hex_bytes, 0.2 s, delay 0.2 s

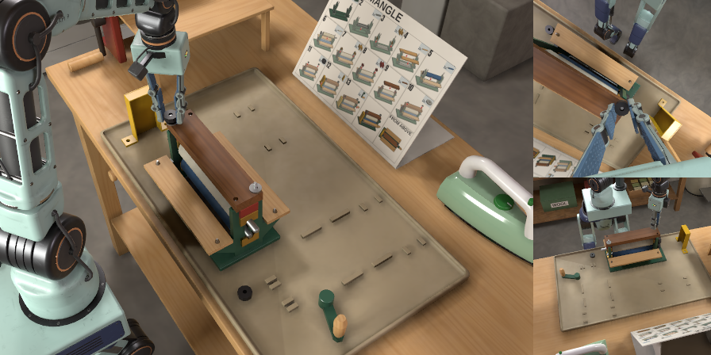R -195 888 963, 0 100 0, -99 0 14, 27. Base. Camera 1112, 0 75 66, 100 0 0

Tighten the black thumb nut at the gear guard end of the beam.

8008008007F07FC4DAB1D800800800
